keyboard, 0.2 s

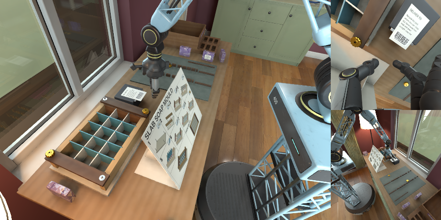R -25 575 690, -1 100 0, -19 -1 98, 37, tips 0 -31 176, 30 125 157, 0 29 178, -30 124 157. Base. Camera 726, 4 72 70, 100 -6 0

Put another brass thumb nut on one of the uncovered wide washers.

> d34 f4 w32 q8
